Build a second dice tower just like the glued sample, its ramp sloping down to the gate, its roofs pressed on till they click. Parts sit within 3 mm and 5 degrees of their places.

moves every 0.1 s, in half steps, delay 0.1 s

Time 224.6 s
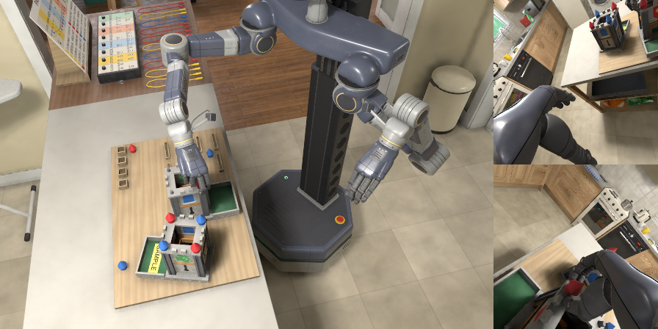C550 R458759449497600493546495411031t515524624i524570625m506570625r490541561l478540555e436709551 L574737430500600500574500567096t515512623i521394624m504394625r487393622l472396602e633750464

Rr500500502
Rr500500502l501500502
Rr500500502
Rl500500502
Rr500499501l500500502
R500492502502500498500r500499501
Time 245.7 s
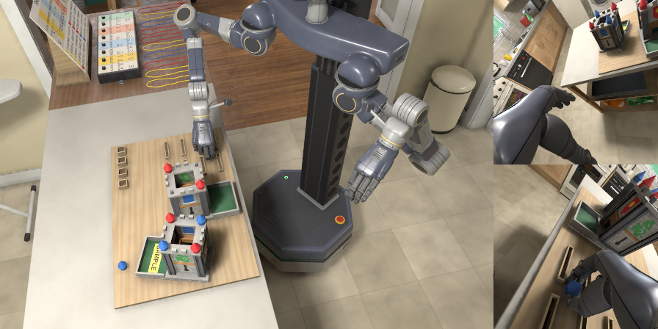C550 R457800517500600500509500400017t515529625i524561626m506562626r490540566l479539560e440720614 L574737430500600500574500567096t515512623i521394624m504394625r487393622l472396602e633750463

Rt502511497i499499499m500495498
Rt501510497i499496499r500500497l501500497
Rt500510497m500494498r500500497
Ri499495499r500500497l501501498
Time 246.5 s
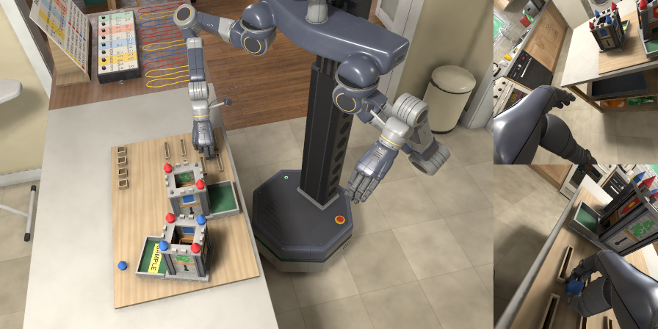C550 R457798517500600500509500400015t516532624i523562625m506561626r491540559l479540553e440719614 L574737430500600500574500567096t515512623i521394624m504394625r487393622l472396602e633750463

R500448498i500495498l500501498
R501426492500502500500
R501412480500504500500m500493497r499501499l500501499e497448491
R499408467498508500500t501513497i499495499e494444475
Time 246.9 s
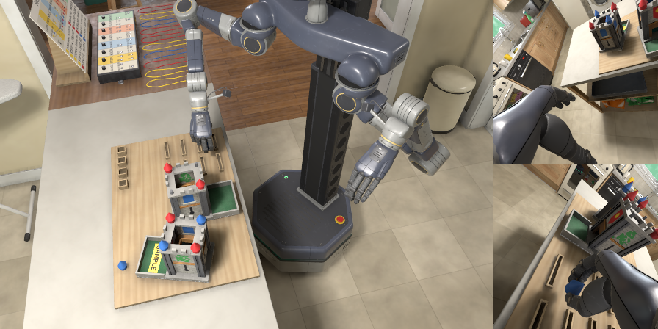C550 R457784515500600500508500400014t515532624i524562625m506561626r490541557l479541552e440710614 L574737430500600500574500567096t515512623i521394624m504394625r487393622l472396602e633750463

R497412453498512500500t501514496m500492496r499501499e488448462
R495420441498514500500i499494499r500501499e481474451
R495430428498518500500i499494498e475496440
R494436422496520499500r500502499e473514427
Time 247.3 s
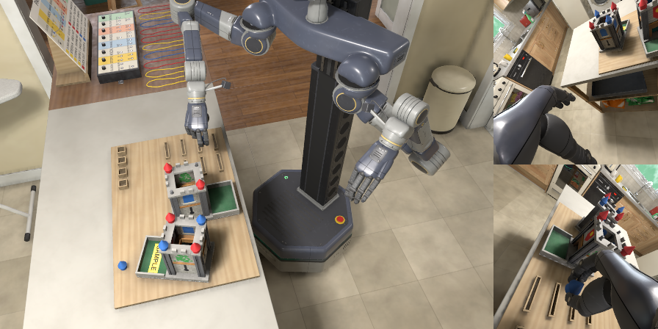C550 R456766502500600499497499400014t516532624i524562625m506561625r490542556l478542551e436703603 L574737430500600500574500567096t515512623i521394624m504394625r487393622l472396602e633750463

R492444418496522501500e476500418
R492452416498522502500
R494458418498520502500
R495464424496520501500
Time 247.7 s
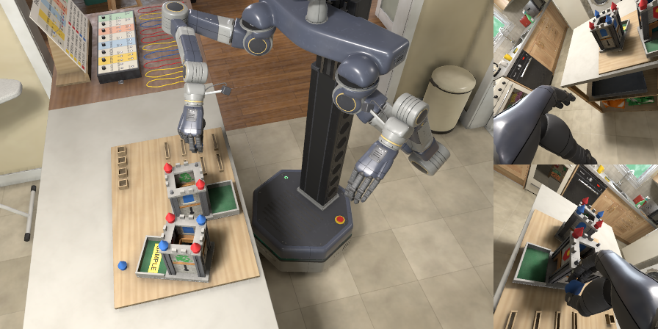C550 R454755483500600497481497402014t516532624i524562625m506561625r490543556l478542551e432700584 L574737430500600500574500567096t515512623i521394624m504394625r487393622l472396602e633750463

R495474437496516501500
R497486451498512502500
R496500471498508502500
R498508490498504500500e502496484
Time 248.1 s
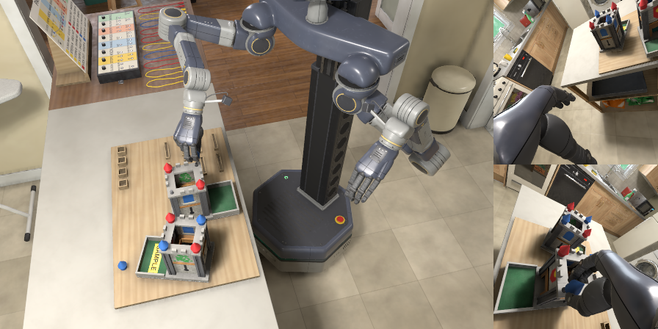C550 R453752471499600496471495405014t516532624i524562625m506561625r490543556l478542551e433699573 L574737430500600500574500567096t515512623i521394624m504394625r487393622l472396602e633750464

R500506498e501496494
Re500500498
R499500504
hold
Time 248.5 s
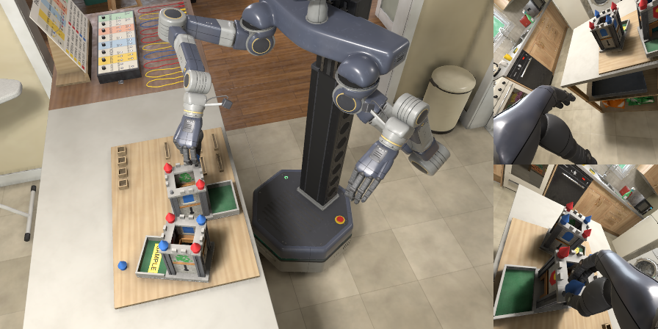C550 R453753471499600495470495405014t516532624i524562625m506561625r490543556l478542551e433698572 L574737430500600500574500567096t515512623i521394624m504394625r487393622l472396602e633750464

hold
hold
R502502502499500504500
R502504502501500506500
R503506505503500509500
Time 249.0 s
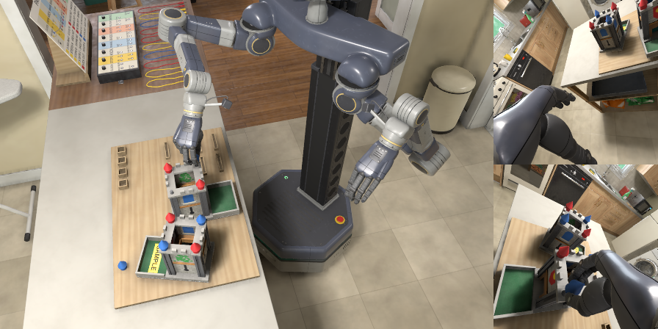C550 R453753471496600496471495405014t516532624i524562625m506561625r490543556l478542551e433698571 L574737430500600500574500567096t515512623i521394624m504394625r487393622l472396602e633750463

R501506504503500509500
R502508502501500506500
R502510502
R501510504
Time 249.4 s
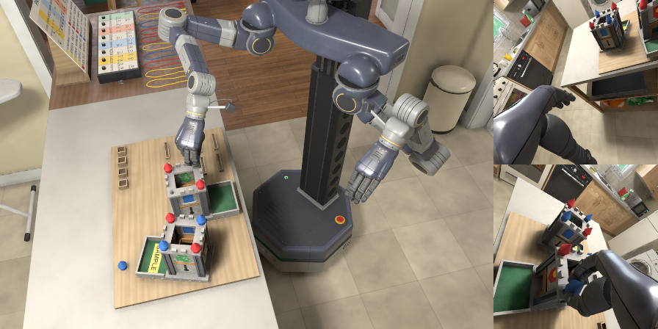C550 R453755471492600497471495405014t516532624i524562625m506561625r490543556l478542551e433697570 L574737430500600500574500567096t515512623i521394624m504394625r487393622l472396602e633750463

R499508504
R500506502
R502506502
hold
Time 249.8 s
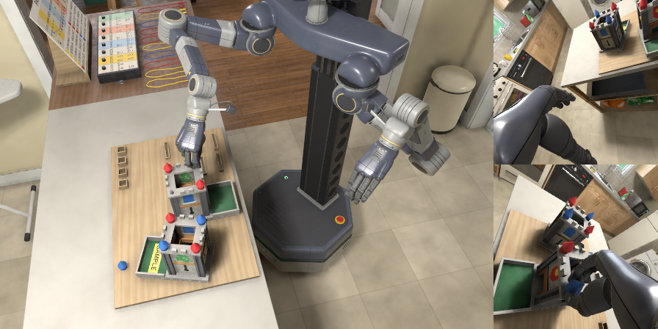C550 R453757471492600497471495405014t516532624i524562625m506561625r490543556l478542551e433698570 L574737430500600500574500567096t515512623i521394624m504394625r487393622l472396602e633750463

hold
hold
R500502502500500502500t500514496
R500504502
R501506504500500502500
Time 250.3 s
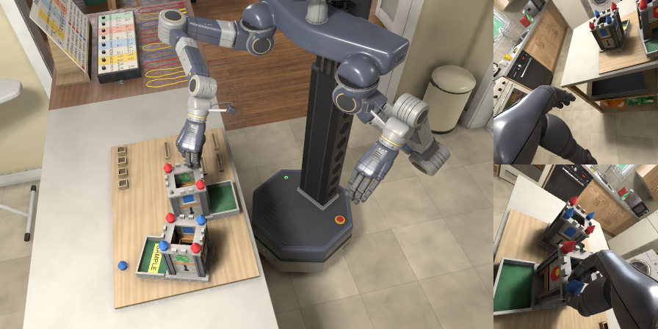C550 R453758471491600497471494405014t515532624i524561625m506561625r490543556l478542551e433699569 L574737430500600500574500567096t515512623i521394624m504394625r487393622l472396602e633750463

R501504504t500510497i499496499m500494498
Rt500503499i500499499m500498499
R500500502t500499500i500501500m500501500
Rt500498500i500502500m500502500
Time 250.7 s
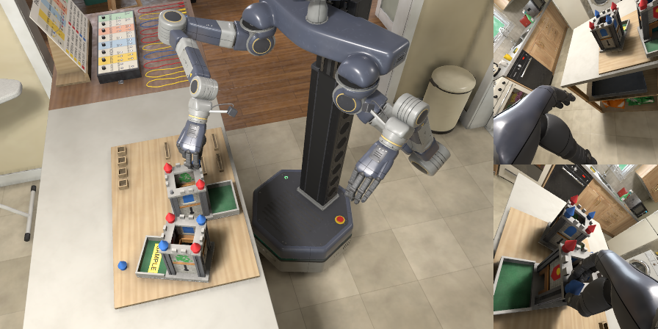C550 R453759471490599497471494405016t515531624i524562625m506562626r490543556l478542551e433699569 L574737430500600500574500567096t515512623i521394624m504394625r487393622l472396602e633750463

Rt500497500i500503500m500503500
Rt500496500i500504500m500504500
Rt500494500i500506500m500507500r500498503l500499501
Rr500496505l501498505
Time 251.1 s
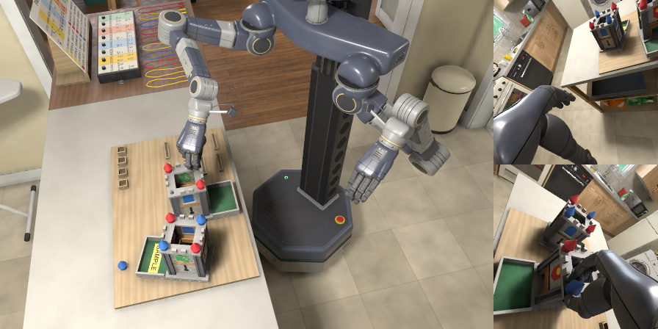C550 R453759471490599497471494405026t515526624i524567625m506567626r490543557l478541551e433699569 L574737430500600500574500567096t515512623i521394624m504394625r487393622l472396602e633750463

Rr500499505l500499504
Rr500500503l500499502
Rr500500502l500500502
Rr500500502
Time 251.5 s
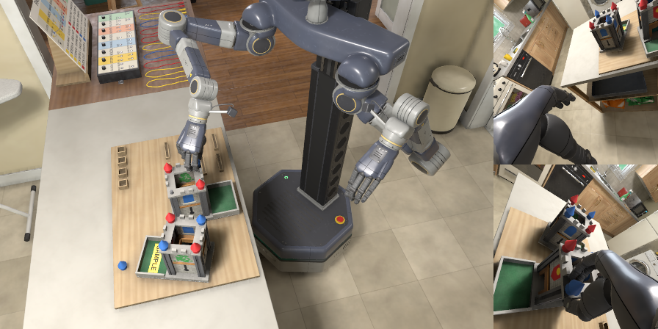C550 R453759471490599497471494405032t515524624i524570625m506571626r490541562l478540557e433699569 L574737430500600500574500567096t515512623i521394624m504394625r487393622l472396602e633750463

Rr500500502
Rr500500502l500500502
Rr500500502
Rr500500502
R500492502501500496500l501500501
R500482502503500494500t500504500i500497501m500495500l501499501
R499474504503500490500t500505500i500490501m500494500
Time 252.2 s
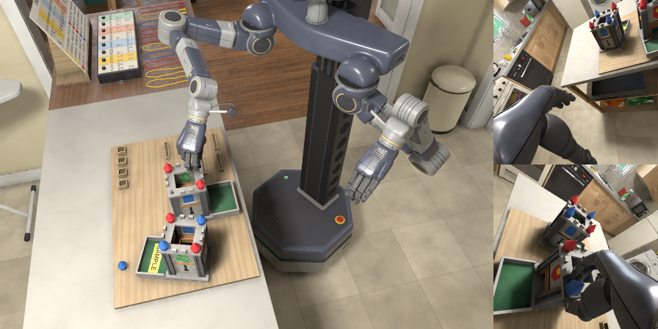C550 R453758471492600498471495405031t515524624i524570625m506571626r490541565l479540559e433698570 L574737430500600500574500567096t515512623i521394624m504394625r487393622l472396602e633750463

R500470502504500488500t500505500i500495500m500494500e501490504
R500478502503500490500t500504500i500494499m500494499e502490502
R500486502501500494500t500504500m500495500
R500492502t500504500m500497500
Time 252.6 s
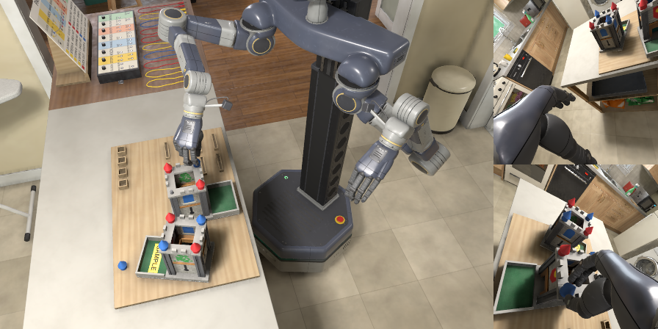C550 R453752471500600500471500404016t515530624i524561625m506561625r490541566l479539559e433697570 L574737430500600500574500567096t515512623i521394624m504394625r487393622l472396602e633750464

R500498502t500504499i499498500m500498499
R502506502t501513496i499493498m500493497r500500498l500501498
R501512504t500503499i500499500m500498499r500499500l500501500
R501514504t500506498i500499499m500497499r500500499l500500499
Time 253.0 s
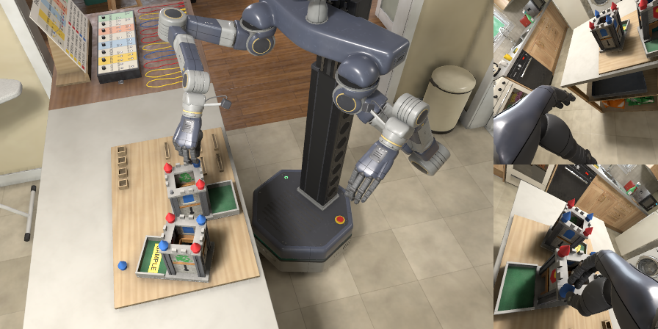C550 R453753471500600500470500404006t516537623i523557624m506558624r490541565l479539558e433697570 L574737430500600500574500567096t515512623i521394624m504394625r487393622l472396602e633750464

R499518504t499496501i500504501m500502501r500500501l500500501
R499522504i500502501
R499524504t500503500i500499500m500497499r499500500
R499520504t501507498r500500498l500500498
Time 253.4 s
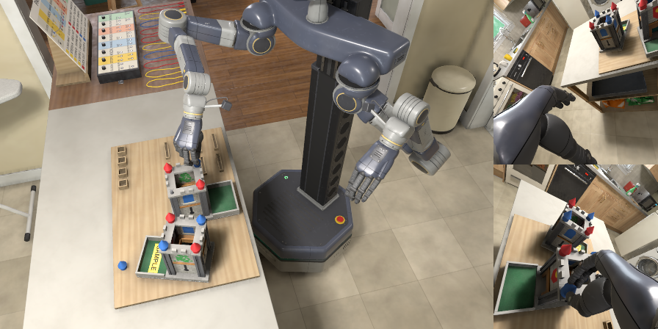C550 R453755471500600499470499404015t515531624i524560625m506562625r490540565l478540559e433699570 L574737430500600500574500567096t515512623i521394624m504394625r487393622l472396602e633750463

R501518504t502509498r500500497
R499520506
R499520506l501500499
R499520506t501508498i499496499
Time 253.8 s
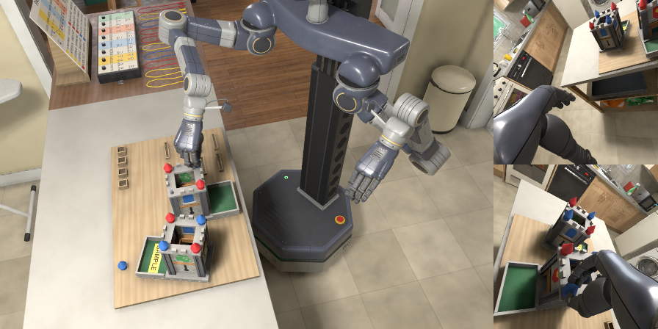C550 R453756471499600499471499404015t515531624i524560625m506562625r490540563l478540557e433699570 L574737430500600500574500567096t515512623i521394624m504394625r487393622l472396602e633750463

hold
hold
R499508506t501504499i500498499m500498499
R499494506t501500500i501500500m500500501
R499468504t500499500i500502500m500501500e504482503
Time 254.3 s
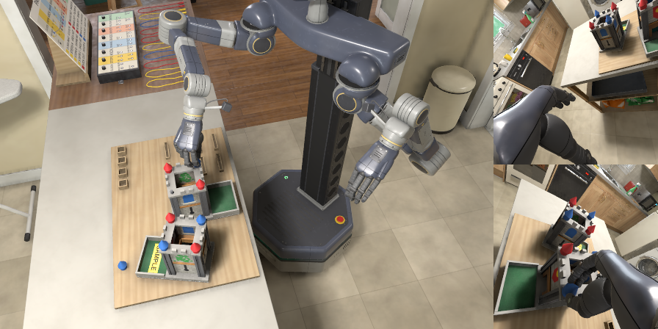C550 R453754471500600500470500404016t515531624i525561625m506563626r490540563l479540557e433699570 L574737430500600500574500567096t515512623i521394624m504394625r487393622l472396602e633750463

R502442502t500497500i500503500m500503500e508470501
R503438505t500494500i500508500m500507499r500500501l500500501e504484501
R503448505i500507500m500506500r500500502l500500502e499506496
R500464502
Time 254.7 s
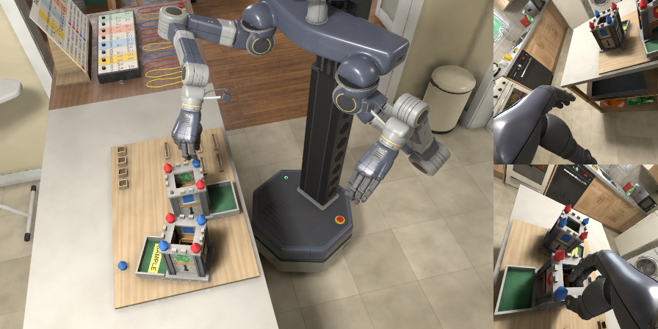C550 R453742471500600500470500404028t515525624i524568625m506569625r490540564l479540558e433696570 L574737430500600500574500567096t515512623i521394624m504394625r487393622l472396602e633750464

R498480502r500500502
R500490502l500500501
hold
Rr500500501
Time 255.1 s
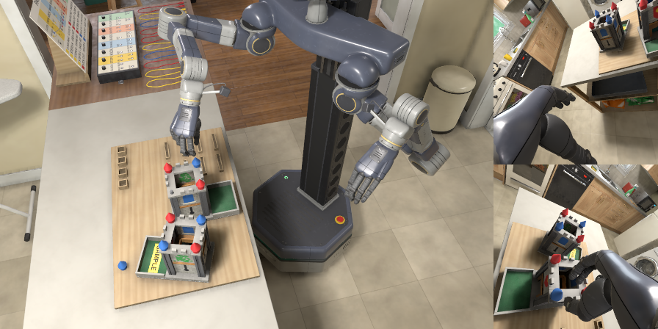C550 R453741471500600500470500404029t515525624i524569625m506569625r490540565l478540559e434696570 L574737430500600500574500567096t515512623i521394624m504394625r487393622l472396602e633750464

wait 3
R499500504
hold
R499500504
hold
hold
Re496514497
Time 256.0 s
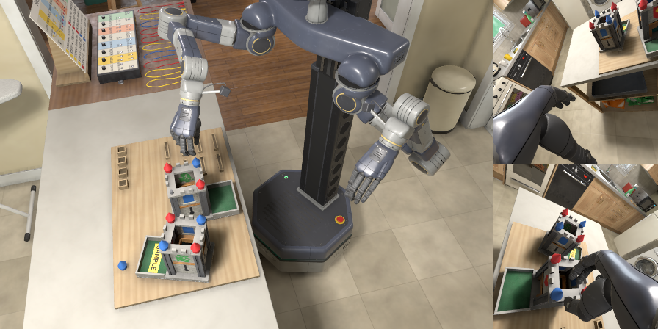C550 R453741471500600500470500404029t515525624i524569625m506569625r490540566l478540559e433696570 L574737430500600500574500567096t515512623i521394624m504394625r487393622l472396602e633750464

Re493532493
Re491542491
hold
Re499514494
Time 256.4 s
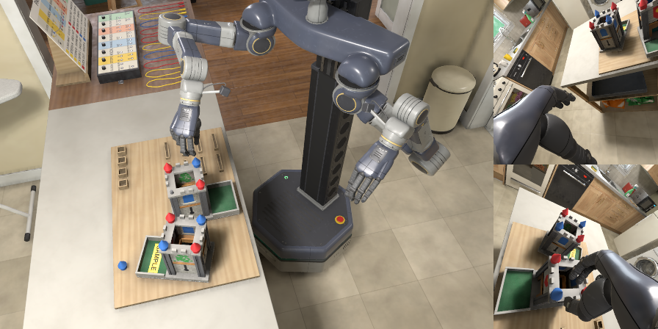C550 R453741471500600500470500404029t515525624i524569625m506569625r490540566l478540559e432702569 L574737430500600500574500567096t515512623i521394624m504394625r487393622l472396602e633750464

hold
hold
hold
hold
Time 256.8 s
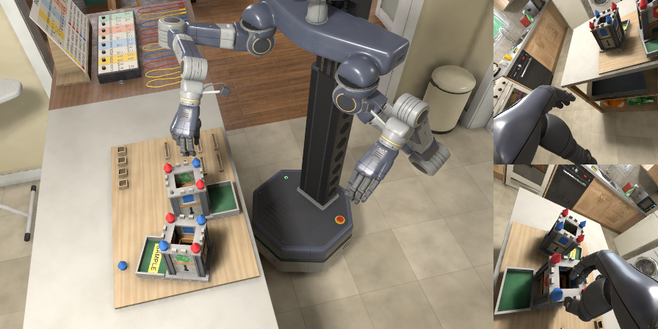C550 R453741471500600500470500404029t515525624i524569625m506569625r490540566l478540559e432703569 L574737430500600500574500567096t515512623i521394624m504394625r487393622l472396602e633750463

B501501502
B506507512
B514517528
B522527544
B528535555
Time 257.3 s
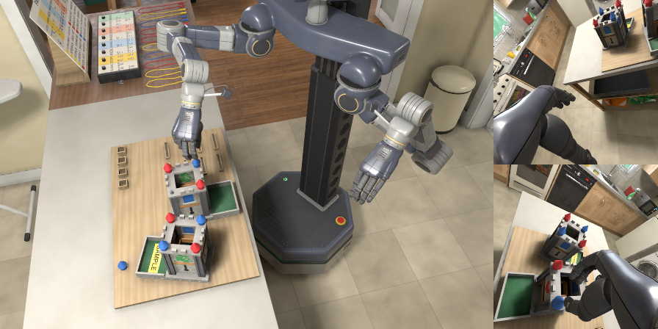C550 R460740456500600499478499402029t515525624i524569625m506569625r490540566l478540559e432703550 L584736425500600500568500573096t515512623i521394624m504394625r487393622l472396602e640750461

B531540562
B531541565
B529538562
R502496510500500500500 B525533553
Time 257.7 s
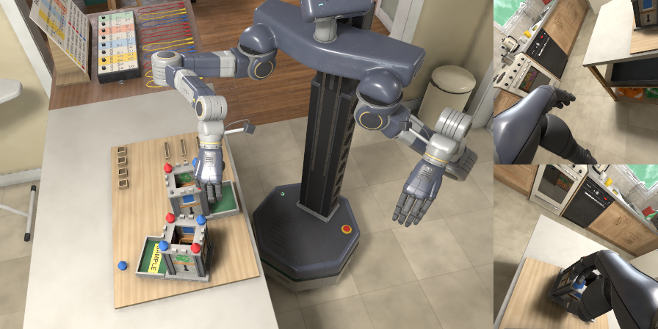C550 R484741415500600500497500400029t515525624i524569625m506569625r490540566l478540559e437703505 L611737408500600501553500585096t515512623i521394624m504394625r487393622l472396602e658750457

B519525539
B512514523
hold
hold
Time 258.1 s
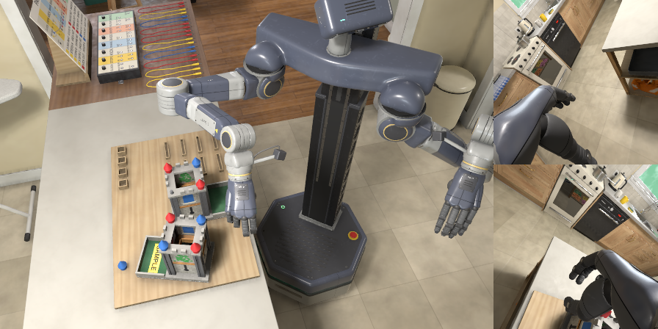C550 R496741401499600501505501400029t515525624i524569625m506569625r490540566l478540559e442703486 L624737404499600501546500589096t515512623i521394624m504394625r487393622l472396602e667749456

hold
hold
hold
hold
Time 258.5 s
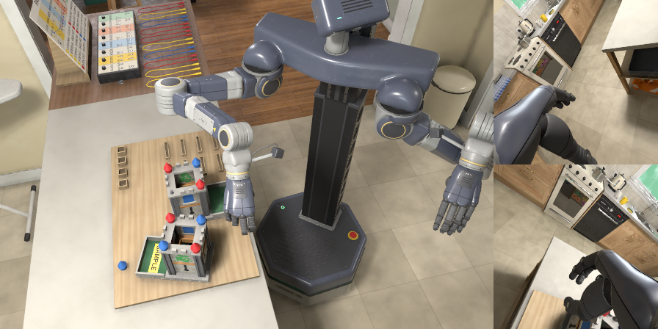C550 R495741403500600500505500400029t515525624i524569625m506569625r490540566l478540559e442703486 L623737406500600500546500589096t515512623i521394624m504394625r487393622l472396602e666750456

hold
hold
R491490505t500496501i500503501m500503500
R479482503i500504501m500504500
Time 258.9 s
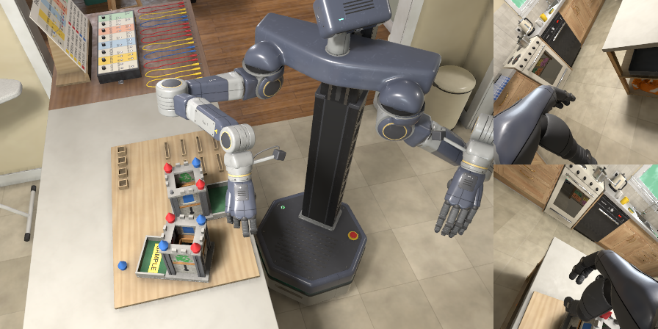C550 R495741402500600500505500400030t515525624i524569625m506569625r490540566l478540559e442703487 L623737405500600500546500589096t515512623i521394624m504394625r487393622l472396602e666750456

R453482503500504500500t500496500
R427486503500506500500
R410494505500506500500e482508540
R400498505500506500500e482514542
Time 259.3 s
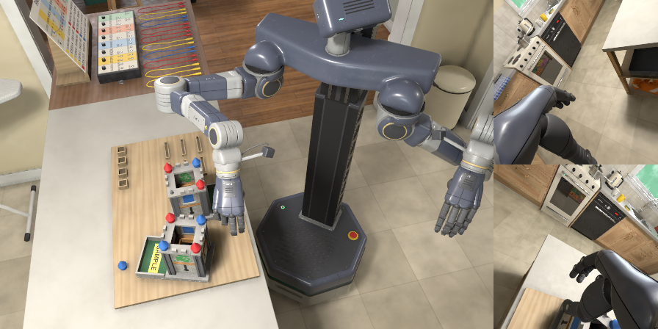C550 R480738402500600501501501400038t515520624i524573626m506573625r490540566l478540559e439704493 L623737405500600500546500589096t515512623i521394624m504394625r487393622l472396602e666750456

R398500505498506500500e484518538
R398504505500506500500e487518534
R398506505500506500500e490518529
R398508503500506500500e493516521
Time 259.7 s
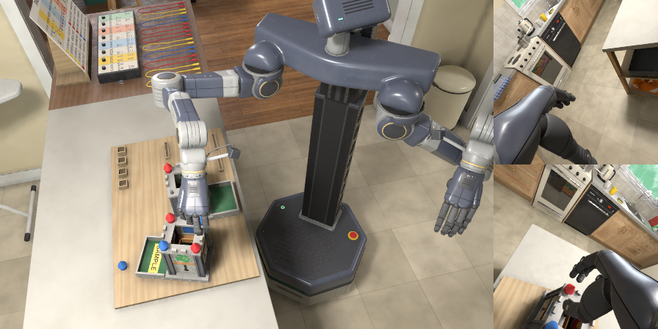C550 R460738403500600501497501400038t515520624i524573626m506573625r490540566l478540559e436708501 L623737405500600500546500589096t515512623i521394624m504394625r487393622l472396602e666750456

R400508503500506500500e495512518
R398510505500506502500
R400514505498506502500
R402520504498508500500
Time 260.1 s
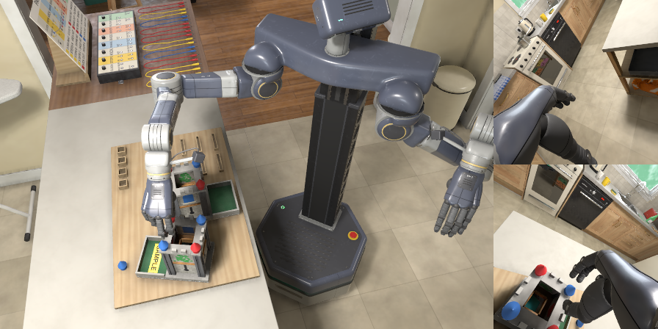C550 R435741403500600500493500400038t515520624i524573626m506573625r490540566l478540559e435712504 L623737405500600500546500589096t515512623i521394624m504394625r487393622l472396602e667750456

R402528504500508500500e501518496 L500500502
R406536504500506502500e501514490
R413546503500506502500e503520490
R419556502e505524482
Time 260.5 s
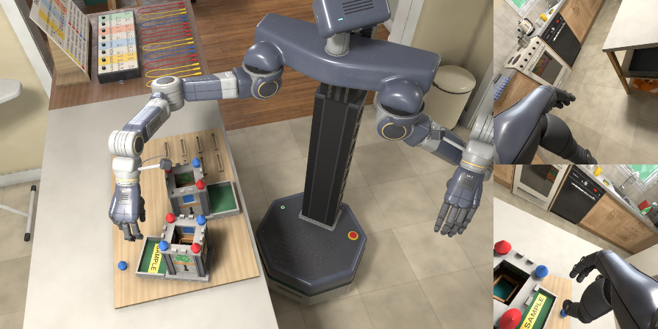C550 R416748403500600500488500401038t515520624i524573626m506573625r490540566l478540559e435716502 L623737405500600500546500589096t515512623i521394624m504394625r487393622l472396602e666750456

R427566503500504500500
R437574505500506500500
R449584502
R459588502498502502500
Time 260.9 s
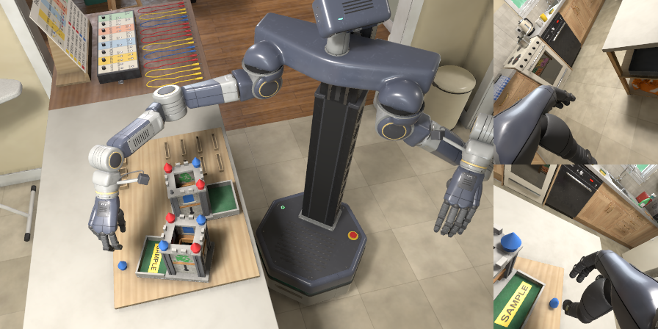C550 R401763404501600501485501401038t515520624i524573626m506573625r490540566l478540559e437724497 L623737405500600500546500589096t515512623i521394624m504394625r487393622l472396602e666750456

R473586502498502502500
R483580504500502502500
R494568501
R498552502e507518491
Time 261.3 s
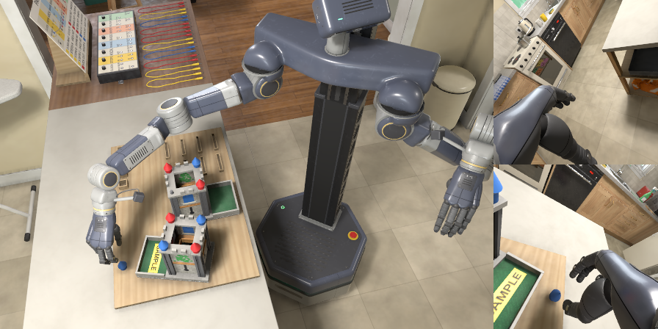C550 R395782404501600500484500401038t515520624i524573626m506573625r490540566l478540559e439732494 L623737405500600500546500589096t515512623i521394624m504394625r487393622l472396602e666750456

R500534502
R500518502
R502508502
hold
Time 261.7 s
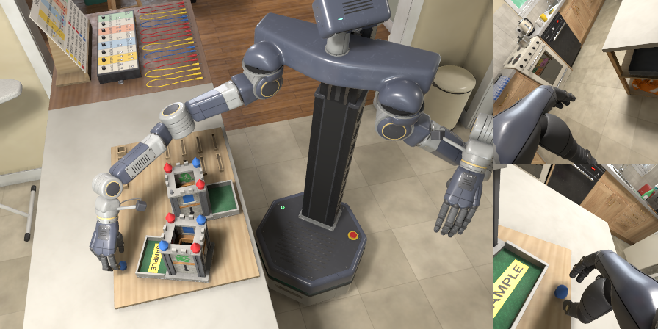C550 R395789403500600500484500401038t515520624i524573626m506573625r490540566l478540559e440734493 L623737405500600500546500589096t515512623i521394624m504394625r487393622l472396602e666750456

hold
hold
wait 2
R504496501
hold
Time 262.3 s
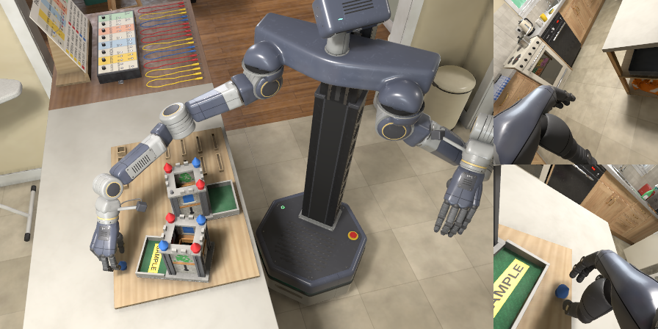C550 R395789403500600500484500401038t515520624i524573626m506573625r490540566l478540559e440734494 L623737405500600500546500589096t515512623i521394624m504394625r487393622l472396602e666750456

hold
hold
R500512502
R500526500
R502536500
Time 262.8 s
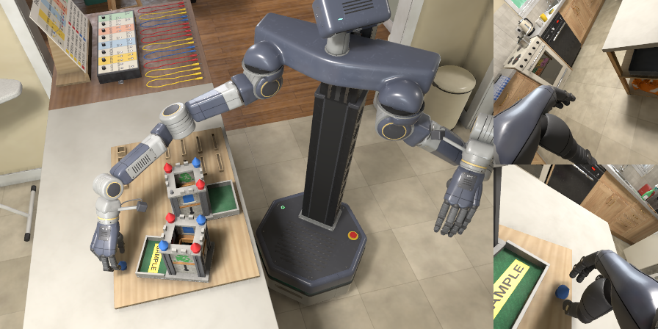C550 R395791403500600500484500401038t515520624i524573626m506573625r490540566l478540559e441735493 L623737405500600500546500589096t515512623i521394624m504394625r487393622l472396602e666750456

R502540500
R502534502
R500520502
R500510502
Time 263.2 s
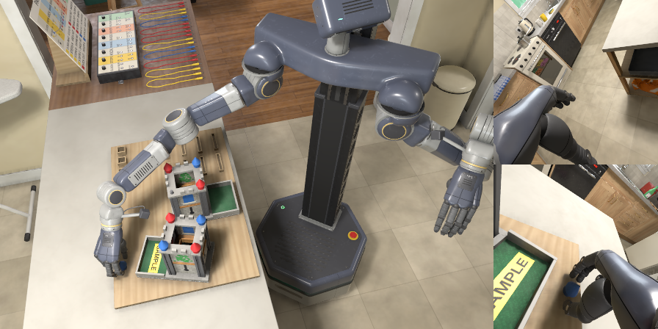C550 R395799403500600500484500401038t515520624i524573626m506573625r490540566l478540559e442738491 L623737405500600500546500589096t515512623i521394624m504394625r487393622l472396602e666750456

hold
hold
R502498502t500505500i500494499m500495500
Rt500506500i500493499
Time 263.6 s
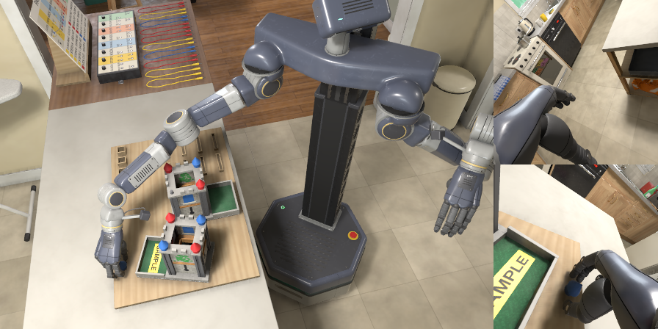C550 R395800403500600500484500401036t515521624i524572626m506572625r490540566l478540559e443739491 L623737405500600500546500589096t515512623i521394624m504394625r487393622l472396602e666750456

Ri500493500m500495500
Rt500504500i500495500m500495500
Rt500504500i499495500m500495500
Rt500504500i499494500m500494500
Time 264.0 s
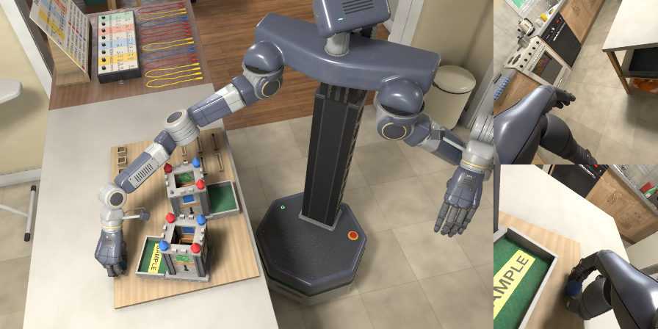C550 R395800403500600500484500401020t515528624i524563625m506564626r490540566l478540559e442739491 L623737405500600500546500589096t515512623i521394624m504394625r487393622l472396602e666750456

Rt500504500i500495500m500494500
Rt500504500i500494500m500494500
Rt500501500i500498500m500499500
Rt501506498i499497498m500498498r500500499
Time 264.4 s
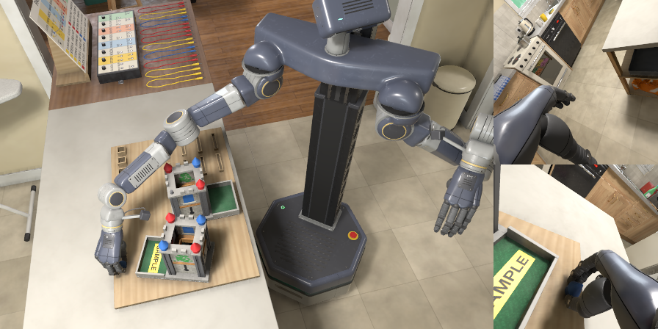C550 R395800403500600500484500401017t515528625i524559626m506560626r490540566l478540559e442739491 L623737405500600500546500589096t515512623i521394624m504394625r487393622l472396602e666750456

Rt501513496i499495497m500496497r500500497l501500498
Rt502516495i499493497m499493497
Rt501514496r500500497l501500497
Rr500500497
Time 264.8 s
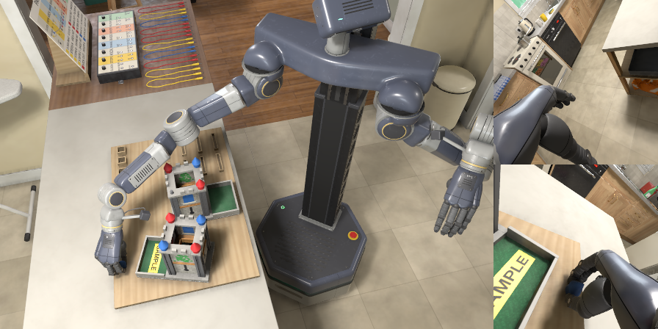C550 R395800403500600500484500401013t515531624i524559625m506559625r490540563l479540556e442739491 L623737405500600500546500589096t515512623i521394624m504394625r487393622l472396602e666750456

Rr500500497l500500498
Ri498493498r500500497l500500498
hold
R502496502r500501497l500501498
R502486502
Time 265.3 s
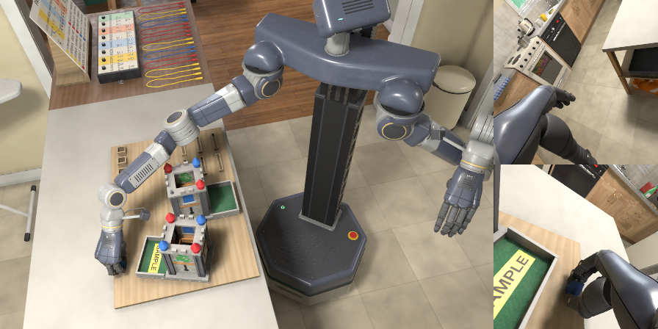C550 R395800403500600500484500401013t515531624i524559625m506559625r490540559l479540554e442739491 L623737405500600500546500589096t515512623i521394624m504394625r487393622l472396602e666750456

R501474504l500501498
R505452507i499492498r500501498l500501498
R510430512e480472535
R523418524498498500500e474470553
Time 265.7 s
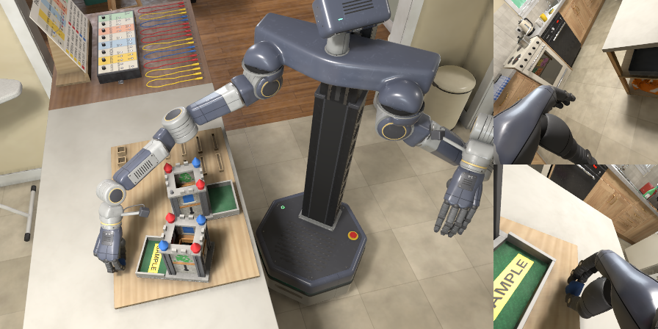C550 R396792404500600500483500401013t515531624i524559625m506559625r490541557l478541552e439735496 L623737405500600500546500589096t515512623i521394624m504394625r487393622l472396602e666750456

R535418538r499502499e474476565
R543424547498496500500e479480574
R549430552
R554438555498496500500
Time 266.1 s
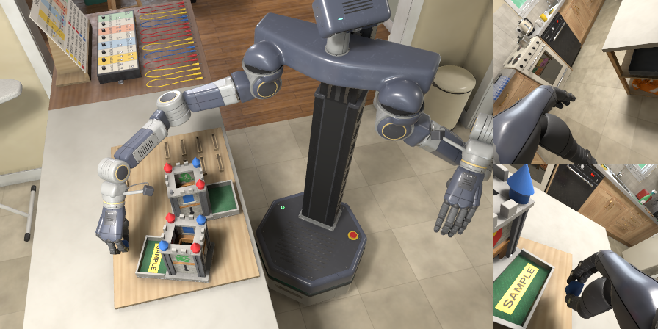C550 R404775412499600498486498401013t515531624i524559626m506559625r490543556l478542551e434730512 L623737405500600500546500589096t515512623i521394624m504394625r487393622l472396602e666750456

R558444557498494500500
R559446562498494498500e498486568
R561448562498494498500e502484569
R561452564498494500500e505486561
